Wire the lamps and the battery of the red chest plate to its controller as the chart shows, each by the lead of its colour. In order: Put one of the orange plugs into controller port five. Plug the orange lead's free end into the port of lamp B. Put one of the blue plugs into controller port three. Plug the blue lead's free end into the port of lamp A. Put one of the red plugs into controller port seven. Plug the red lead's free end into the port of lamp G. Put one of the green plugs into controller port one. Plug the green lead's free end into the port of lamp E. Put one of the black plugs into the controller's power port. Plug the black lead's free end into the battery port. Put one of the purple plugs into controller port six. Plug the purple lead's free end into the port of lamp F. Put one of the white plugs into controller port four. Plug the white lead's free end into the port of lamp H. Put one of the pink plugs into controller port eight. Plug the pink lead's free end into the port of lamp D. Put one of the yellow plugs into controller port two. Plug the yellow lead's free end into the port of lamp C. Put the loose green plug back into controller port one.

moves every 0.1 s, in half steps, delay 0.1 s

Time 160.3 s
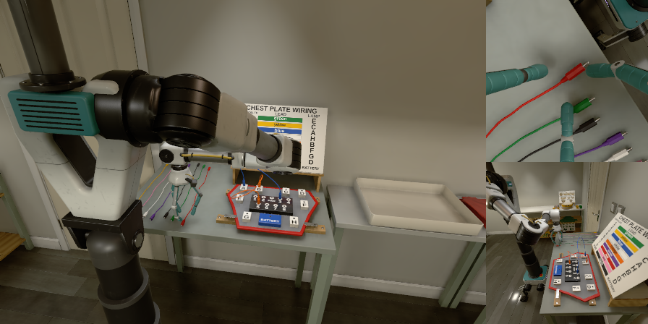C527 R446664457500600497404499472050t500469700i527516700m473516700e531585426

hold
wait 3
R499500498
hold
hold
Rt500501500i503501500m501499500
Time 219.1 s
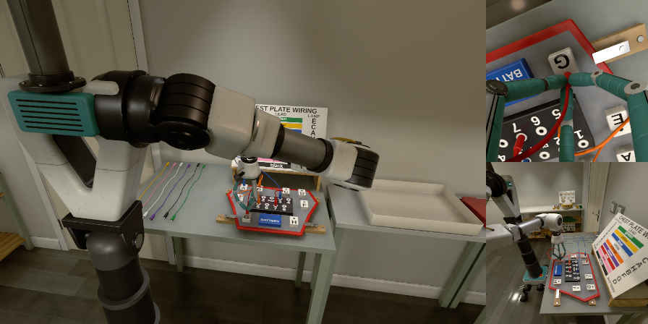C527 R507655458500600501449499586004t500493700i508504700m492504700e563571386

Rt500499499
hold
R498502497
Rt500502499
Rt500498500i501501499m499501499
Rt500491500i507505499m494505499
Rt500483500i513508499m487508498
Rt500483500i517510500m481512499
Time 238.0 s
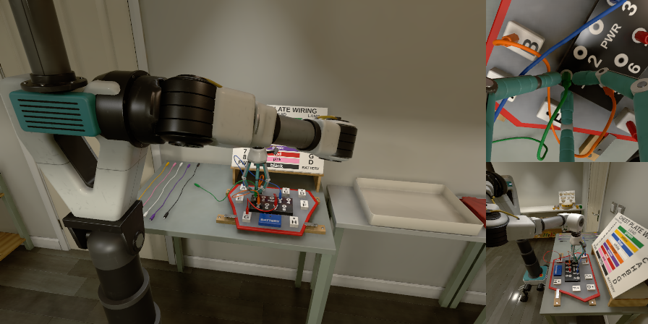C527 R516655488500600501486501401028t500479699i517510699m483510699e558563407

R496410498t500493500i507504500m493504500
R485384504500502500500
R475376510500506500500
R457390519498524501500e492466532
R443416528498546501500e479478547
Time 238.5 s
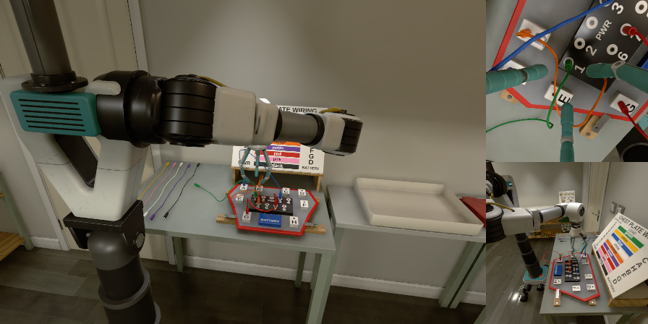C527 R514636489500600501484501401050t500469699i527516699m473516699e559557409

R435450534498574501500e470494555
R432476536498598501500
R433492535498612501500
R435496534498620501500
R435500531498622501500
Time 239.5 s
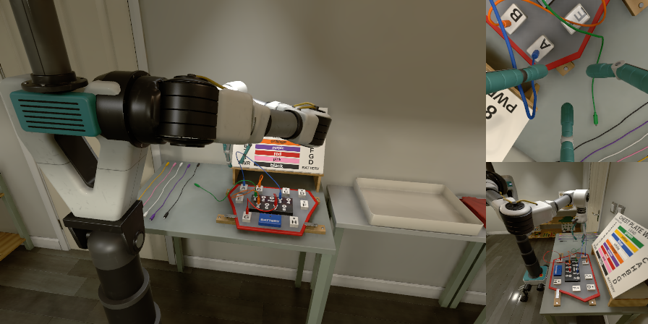C527 R489629502498600501400498498050t500469699i527516699m473516699e543562428

R426522536498620501500
R420540541501618502500
R411562545501616502500
R405578550501614502500
R400592551500612503500e399558540
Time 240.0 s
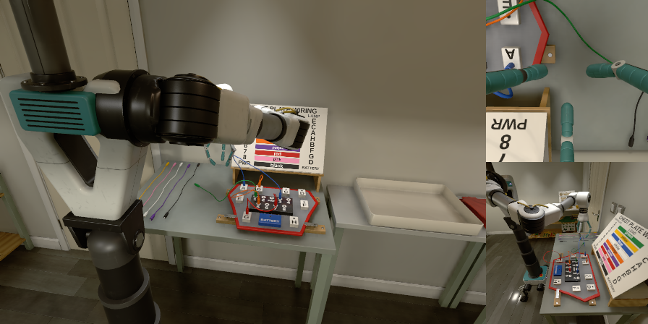C527 R475636511498600501430498571050t500469699i527516699m473516699e528571437

R399596553500610503500
R399598553500610503500
R401594549501606502500
R414582540501590502500
R432564531501570502500
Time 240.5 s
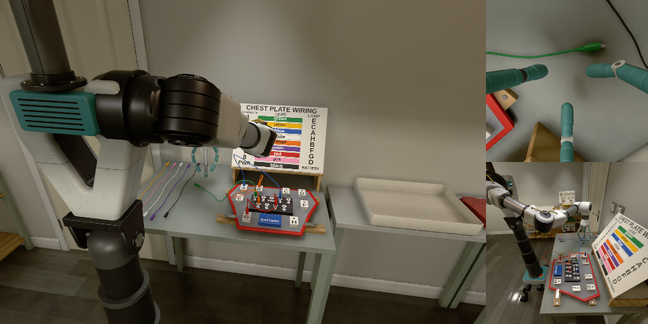C527 R455655522498600501497499600050t500469699i527516699m473516699e505581444

R458538521503544500500
R479518509503524500500
hold
hold
hold
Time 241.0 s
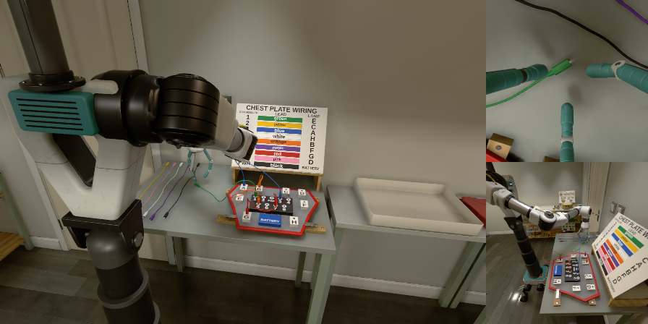C527 R449662525498600503523498597050t500469699i527516699m473516699e498584444

hold
Rt500501500i503501500m501499500
hold
Ri503502500
Ri502502500
Rt500501500i502502500m501500500
Ri503502500
hold
Ri503501500m501499500
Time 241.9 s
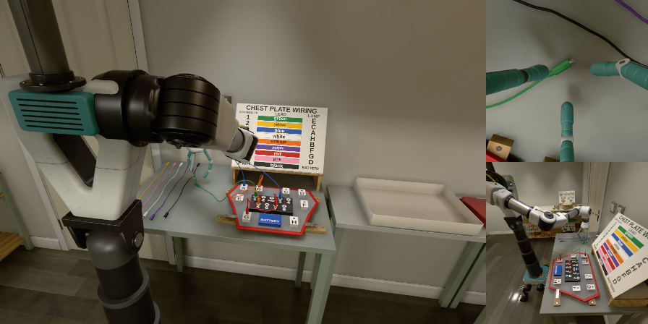C527 R449662525498600503523498597052t500470699i533519699m475515699e498584444

Rt500501500i503501500
Ri503501500
Ri502501500
Rm501499500
Rt500501500
hold
R498500497t500503501m503498501
R503512488
R507526477499498498500t500503501m503498501
R512536470t500503501m503498501
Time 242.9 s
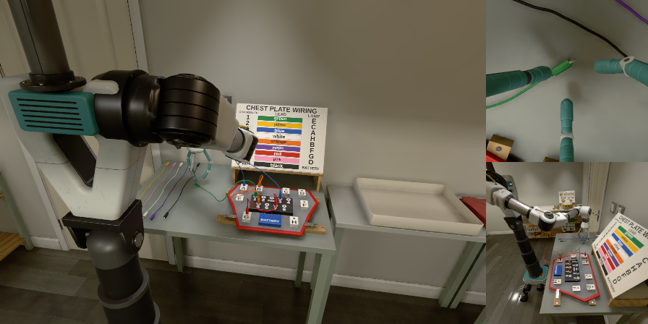C527 R449663525498600503523498597049t500474700i536520699m478512700e499585444

R512538467499496498500t500503501m503498501
R510532474t500504501i501501501m504498501
R505524481t500505500m505498500
R503516490t500506500m506497500
R501512494t500506499m506497499
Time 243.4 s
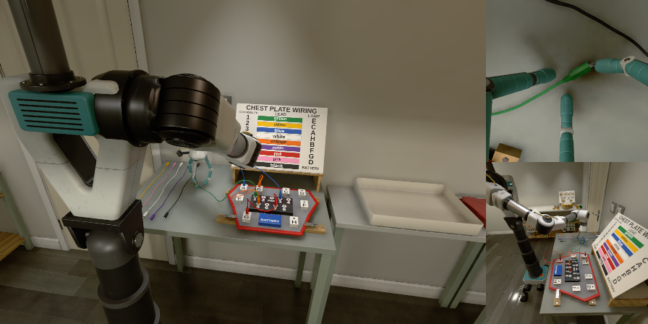C527 R451670520498600502521498598041t500480701i537521700m484509701e502589440

Rt500506499m506497499
Rt500506499i499499499m506496499
Rt500506499i498499499m505497499
R498498497501500502500t500505499i497499499m504498499e507494502
R498496497506500508500t500504500i498499500
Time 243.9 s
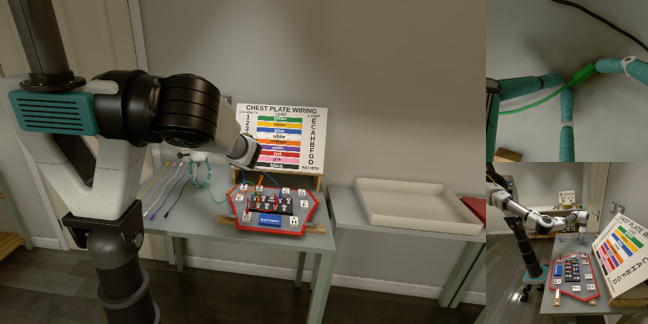C527 R451671519498600502521498598027t500490700i537521699m493504700e502589440

R497492500512500516500
R499490498522500524500i500499501
R497486500526500530500i501500501
R498482497530500535500
R499478498534500537500i501501500
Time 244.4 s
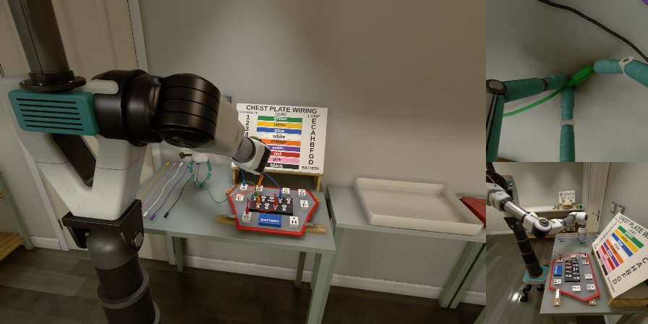C527 R450670520485598513521490597024t500493700i536520700m494504699e513592433

R499478496534500537500
R502480496533500535500
R501484494523500525500
R500490497
hold
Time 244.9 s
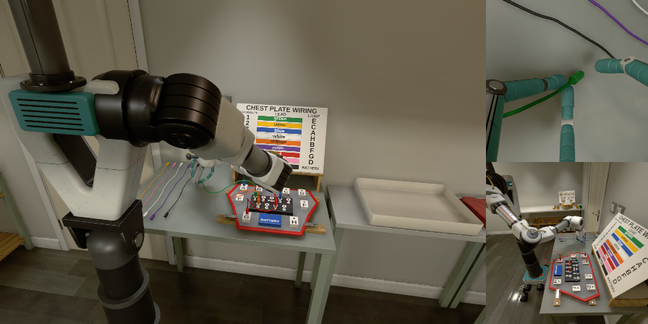C527 R449666521465588532525476594025t500493700i537521700m494504699e524598420

R497498500502500503500
R496498498
hold
hold
hold
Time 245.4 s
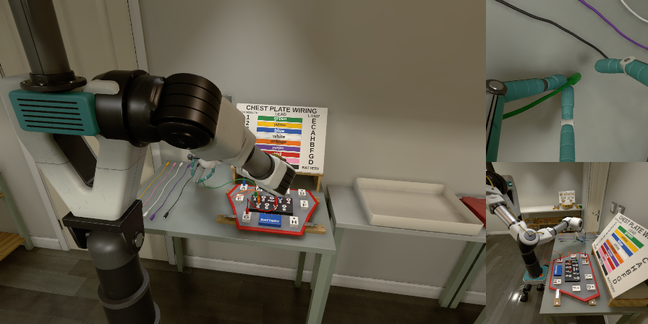C527 R449665521463587533526475593025t500493700i537521700m494504699e524598419

hold
Ri493496500
Ri497498501
Ri497498501
Ri497498501
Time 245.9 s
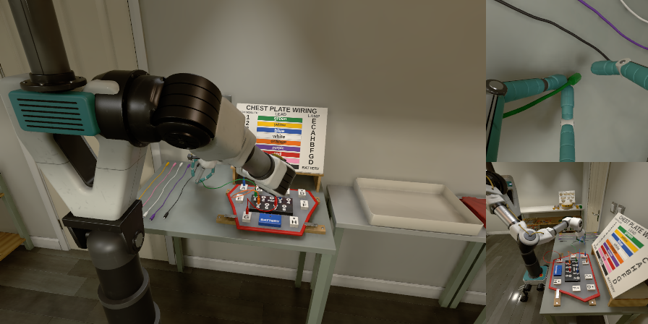C527 R449665521463587533526475593022t500493700i533519701m494504699e524598419

Ri497498501
Ri496498501
Ri496498501
Ri495497500
Ri495497500
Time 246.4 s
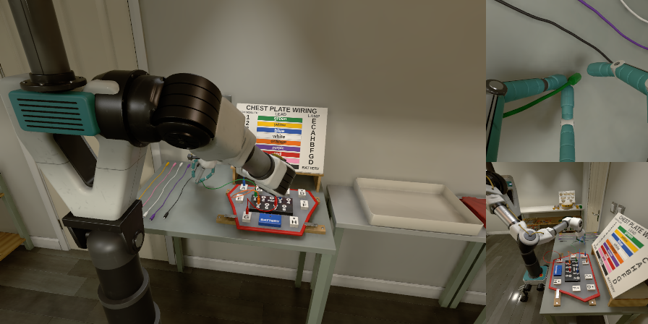C527 R449665521463587533526475593017t500493700i527516702m494504699e525598419

Ri494497500
Ri495497500
Ri494497499
Ri494497499
Ri494497499
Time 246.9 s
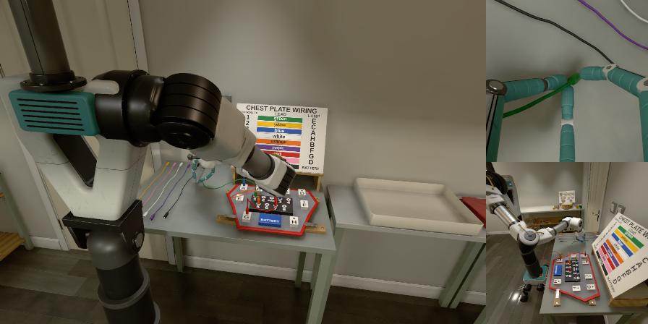C527 R449665521463587533526475593011t500493700i518511701m494504699e525598419

Ri495497500
Ri495497500
Ri495497499
Ri495496499
Ri495497499
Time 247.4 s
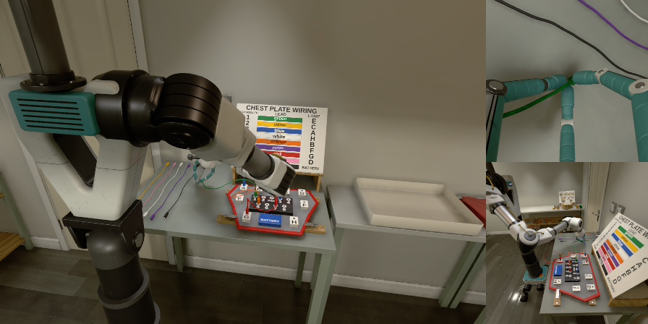C527 R449665521463587533526475593005t500493700i510506700m494504699e525598419

Ri495497499
Ri495497499m500499500
R499496498
R499488498i495498499m501499500
R502476496499500498500i494497498m502499500
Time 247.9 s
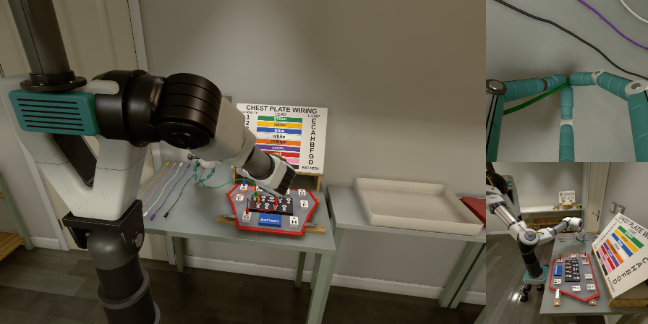C527 R449665521463587533526475593003t500493700i508505700m494503700e525598419

R513454490496502498500m503499500
R528432480492506496500t500502499i493497498
R551412464487510493500i493496497m504500499
R573396450481514489500m504501498e563446496
R588388440479516486500t500503498m504502498e571436492
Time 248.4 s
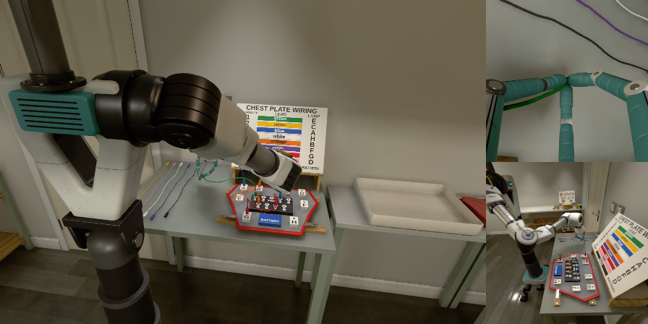C527 R456653517467589530529480593002t500493700i507504700m494503700e531593419

R596386434476518486500m503503498
R600386433475518484500
R603390431474520480500
R608406427470524472500
R610428423471526464500
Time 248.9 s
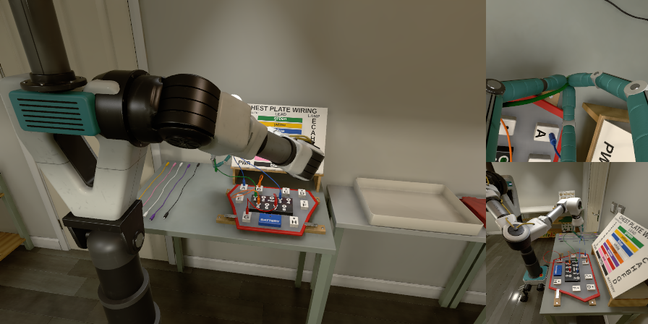C527 R477632503481596519540490591003t500493699i507504700m495506699e544580417

R607462425471528457500
R598494430475526456500e524458501
R576534445483520460500e520468497
R551568462491512469500e515486490
R528586475498506478500t500501501i497498499m500495501
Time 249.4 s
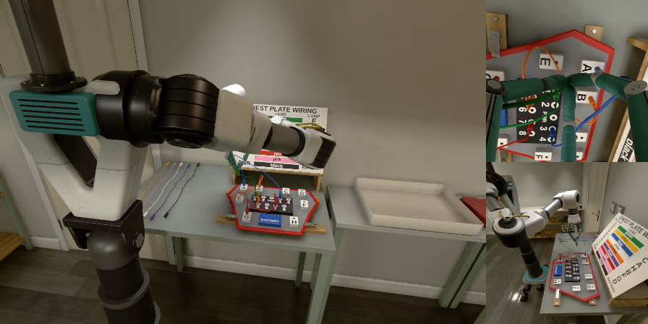C527 R497632490509599506552490585003t500493699i507504700m495506699e549572416

R513586484502502486500t500502501i496497499m500494501
R504570492i495496499m500494501
R498552494501500494500t500504499i495496498
R496530498t500505498m502498499
Rm503500499
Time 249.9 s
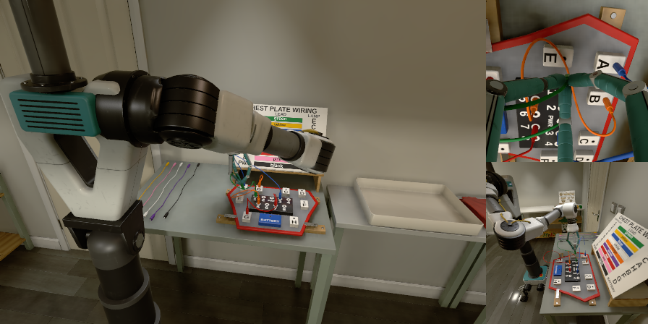C527 R500646488516599506552487585002t500492701i506504700m493501700e547577414

R498504497502500499500
hold
hold
hold
R504496505498500504500
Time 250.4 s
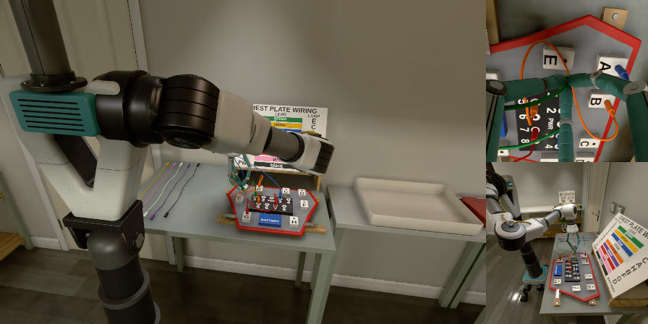C527 R500647488516599506552486584002t500493700i507504700m494502700e547577414

R510496510496500508500
R521494517496500514500
R527496522494500518500
R532496523493500521500
R529500523493500521500
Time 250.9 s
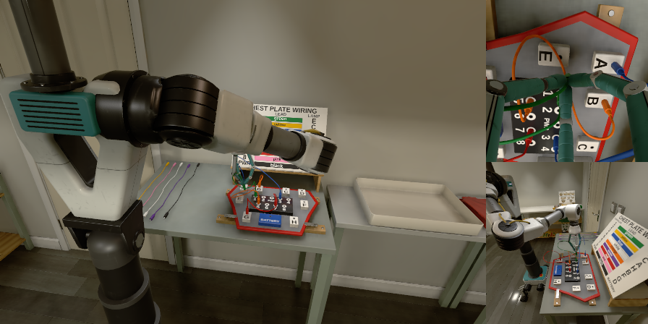C527 R503647491507600503553494585002t500493700i507504700m494502700e549575413

R523508520495500517500
R516516513
R509524505
R502526499
R500522490500500500500
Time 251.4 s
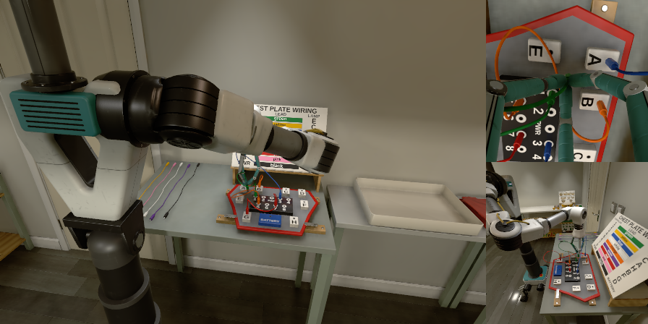C527 R506650494500600500553500585002t500493700i507504700m494502700e549576412

R496516483
R496508475
R495502471
R493500469
R492498468
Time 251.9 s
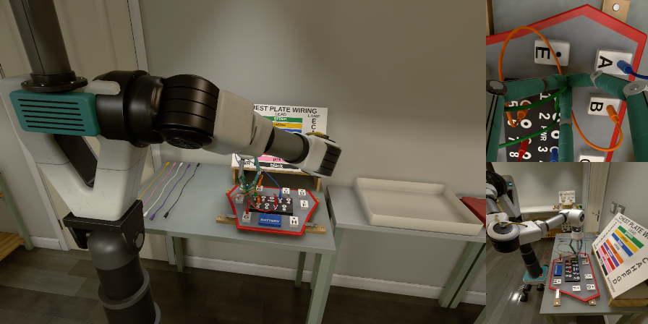C527 R506653490500600500553500585002t500493700i507504700m494502700e551576409

R492494471
R493490475
R495484484498500501500
R494478492
R494472502498500504500
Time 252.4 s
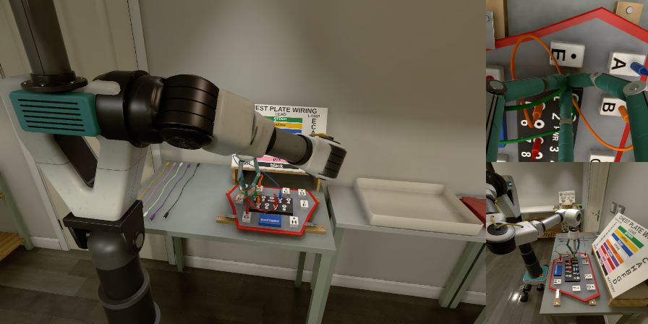C527 R505651486499600500553500585002t500493700i507504700m494502700e553576407

R492472506499500508500
R487478510498500520500
R483486511498500527500e509488493
R483492511498500530500
R483494508498500527500
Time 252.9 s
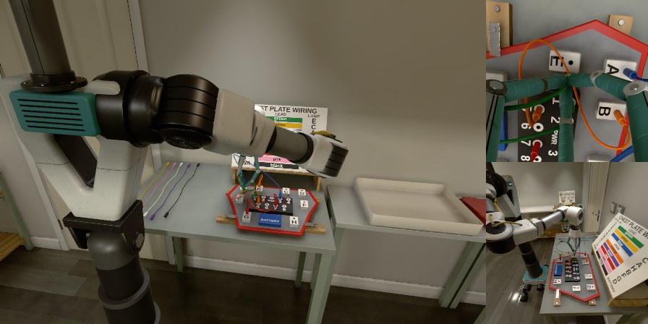C527 R502648487487599499552508585002t500493700i507504700m494502700e554574407

R488496504499500518500
hold
hold
hold
hold
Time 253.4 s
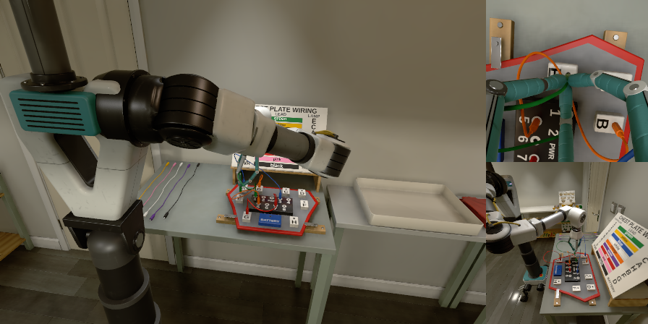C527 R500647488479598498551512585002t500493700i507504700m494502700e554574406

R496502498
R496506498
R496512498
R497516500
R499516498502500499500
R499514498502500496500
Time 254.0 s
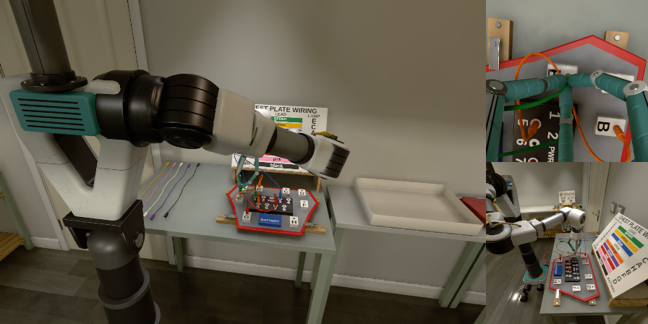C527 R500650488479598498551512585002t500493700i507504700m494502700e554575406

R496512498501500492500
R493510498500500484500
R490510497503500478500
R488510497503500472500t500501499i498499499m501501499
R488510497502500473500i498498499m501503499
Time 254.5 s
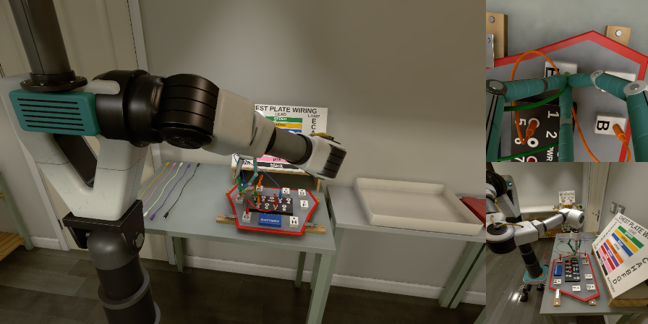C527 R500652489489599500552506585002t500493700i507504700m494502700e552576408

R489510496500500477500m501503499
R492504499500500484500t500502499m503503499
R495502497m504501499
Rt500503499m505498499
hold
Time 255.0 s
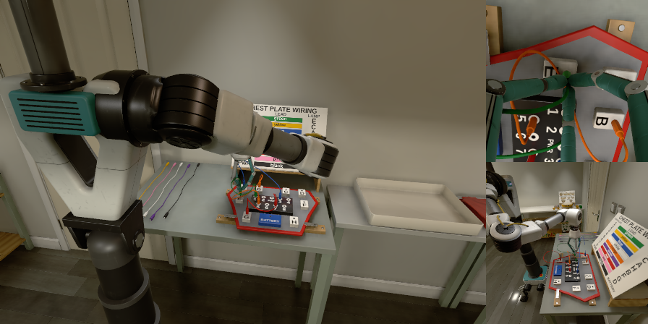C527 R500653488500600500553500585003t500493699i508505700m494506699e549578411

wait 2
R498502497
R498504494
R498508494
R498510494
R499512496
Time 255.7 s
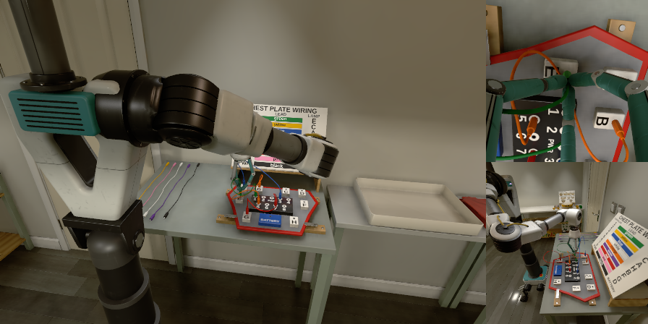C527 R500653488500600501553500585003t500493699i508504700m494506700e549578411

R499514496t500500501m500497500
R499516496m501494500
R498518494t500502501
R498518494
R498520494t500505499m502499500
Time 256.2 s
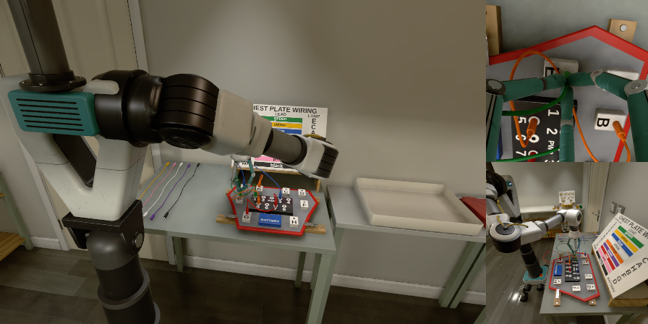C527 R500654488500600501553499585003t500492701i508503699m493503700e549578410

R499518496m503499499
hold
R499510496
R499506496
R498504497
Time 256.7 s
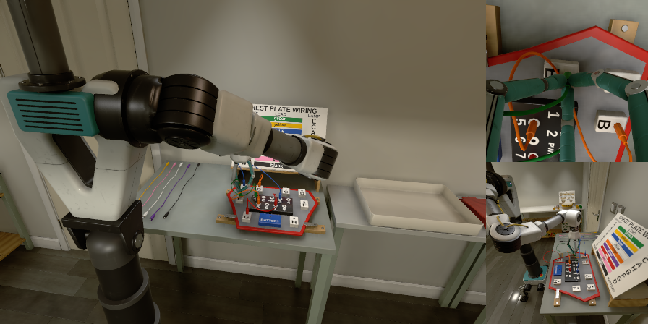C527 R500655488500600501553499585003t500493700i508504700m493505700e549579410

R498502497
R498500497
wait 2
Rt500498499i500500499m499499499
R498500497t500491499i505503499m494502499
R498492497t500484499i512507499m487506499
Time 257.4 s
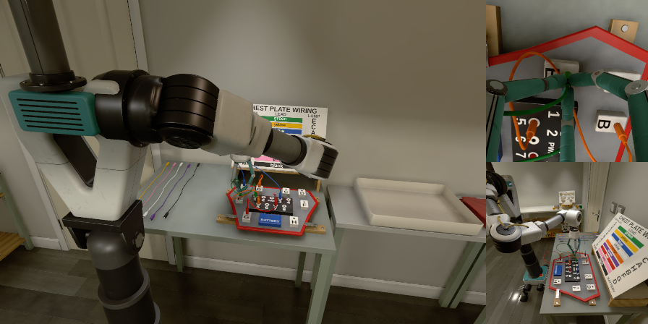C527 R500655488500600500553500585005t500492700i508505700m492505700e549578410

R498476497t500481500i518510500m483509500
R499442498t500484500i516509500m485509500
R496412498t500492500i508505500m492505500
R486384496e515456516
R473376491500494500500
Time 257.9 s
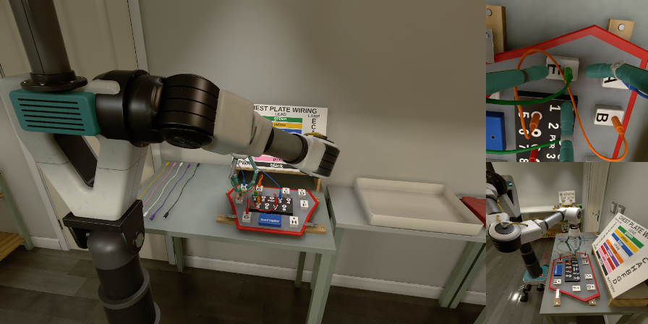C527 R500646488500600501553500585050t500469699i527516699m473515699e550575411

R453392486500478500500
R438418483497456500500
R428450480497428500500
R427476479497404500500
R427492479497390500500
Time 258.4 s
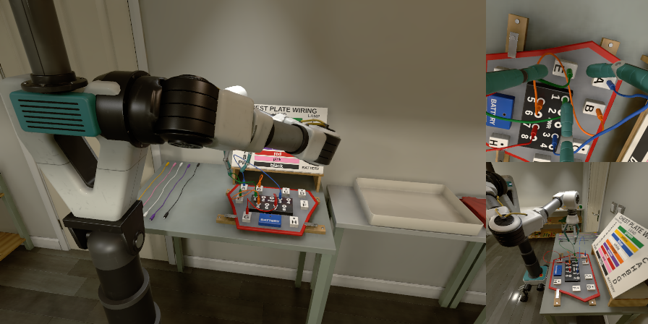C527 R490629485500600500529500596050t500469699i527516699m473515699e549570418

R426504477498384501500
R417518476498382501500
R406534475498384501500
R391552472498386501500e456520538
R380566468498388501500e446526541
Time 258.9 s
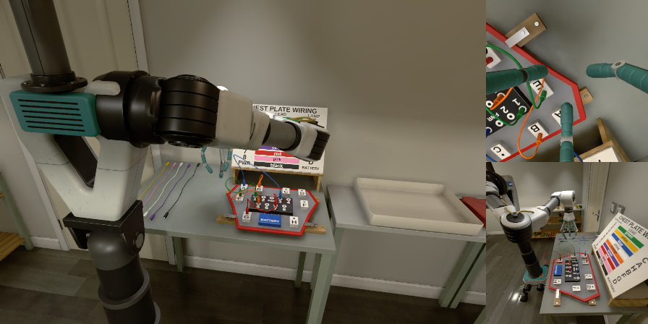C527 R474632481500600499453501588050t500469699i527516699m473515699e542572424

R372578464498390501500e438532541
R368582462500390503500
R366584461500392503500
R368584462500392503500
R369582464500392503500
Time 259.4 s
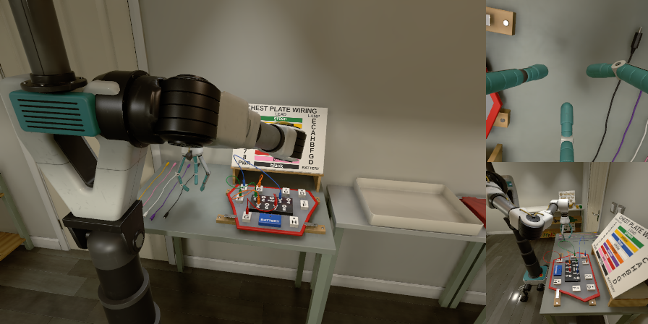C527 R450648475500600498405501532050t500469699i527516699m473515699e528579434

R373580466500396503500
R391568469501410504500
R413552475501430504500
R446532484500456503500
hold
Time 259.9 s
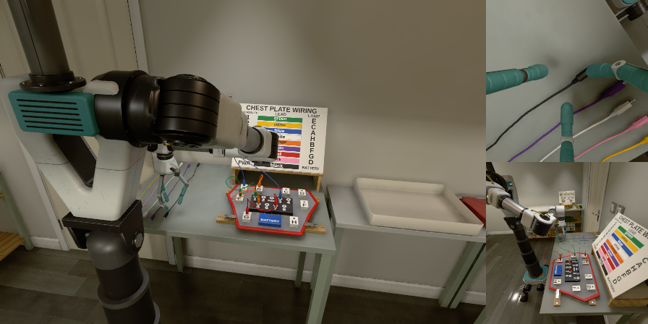C527 R428662469500600497404499471050t500469699i527516699m473515699e513583440

hold
hold
hold
Rt500501500i503501500m501500500
hold
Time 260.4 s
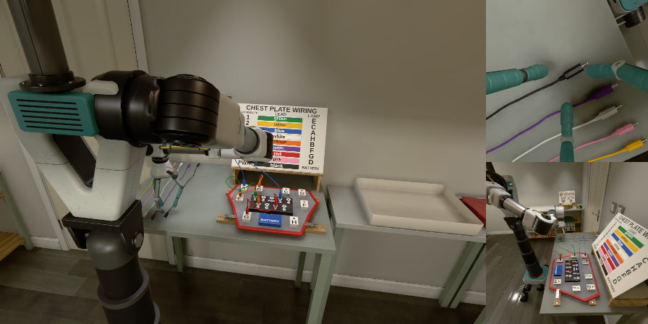C527 R426663468500600497406499465050t500469699i528516699m473515699e512584440

hold
Ri502502500
Rt500501500i502502500m501499500
Ri503502500
hold
Ri503501500
Rt500501500i503501500m501500500
Ri503502500
hold
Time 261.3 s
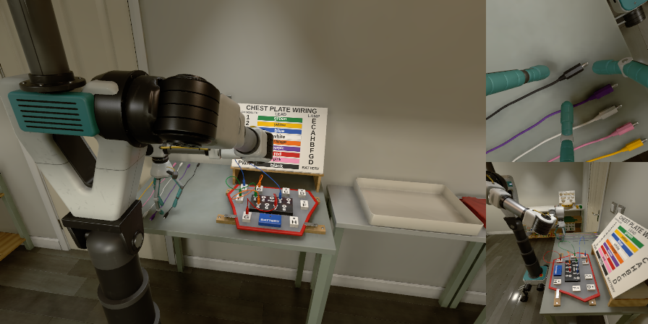C527 R426663468500600497406499465053t500472699i536521699m475515699e512584440

Rt500501500i503502500m501499500
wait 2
R498510504500498500500t500503501m503498501
R497520510
R500530516500496500500t500503501m503498501
R498532517t500503501m503498501
R500528513503496500500t500503501i501501501m503498501
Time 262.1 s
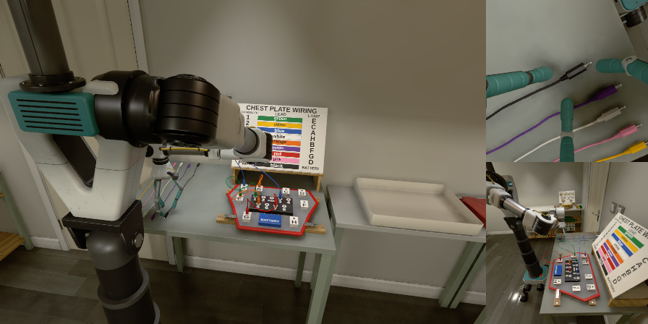C527 R426667470500600496407498463049t500476700i538522699m479512700e511585440

R499522508t500504501m504498501
R500516503t500505500m505497500
R500510500500500500500t500506500m505497500
R499506498t500506499m506497499
Rt500506499i499499499m506497499
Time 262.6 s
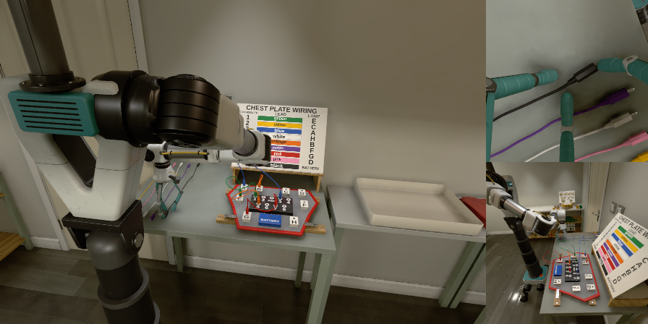C527 R426671472499600497407498462040t500483701i539523700m486508701e510586439

Rt500507499i499498499m506497499
R497498500t500506499i498497499m505497499
R498496501490500500500t500505499m504497499
R498494504481500502500i499499501
R499490508470500504500i500501501m501499500
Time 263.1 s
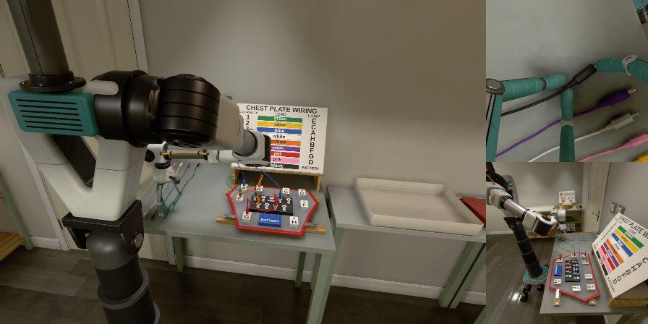C527 R426671472499600495407497463026t500492700i538521699m494504699e509585440

R499486511461500506500t500501500
R499482511454500506500i501501500
R499480511449500507500i501501500
R499478511449500507500
R499478511455500508500
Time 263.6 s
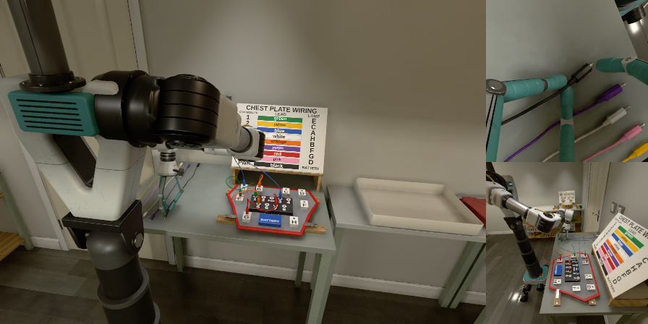C527 R426668472496594467408484465026t500493700i538522700m494503700e502583444

R497484505468500505500
hold
R499494498493500501500
R499496498
hold
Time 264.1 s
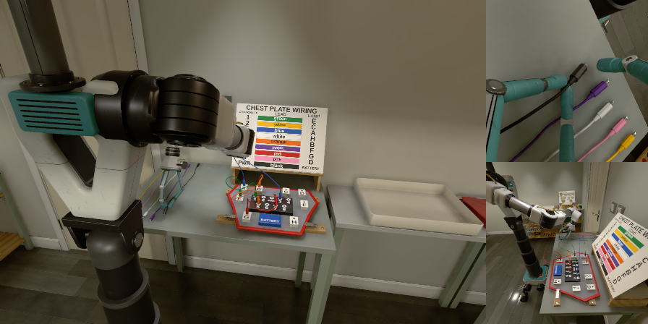C527 R426665472493587451408475469026t500493700i539522700m494503700e497582446

hold
hold
Ri493496500
Ri497498502
Ri497498502
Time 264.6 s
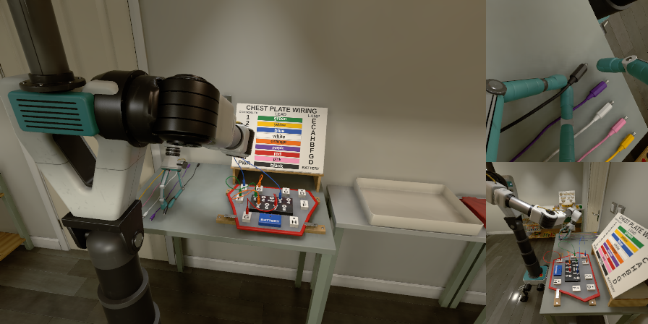C527 R426665472493587451408475469024t500493700i535520700m494503700e497582446

Ri497498502
Ri495497501
Ri494497500
Ri494497500
Ri494497500
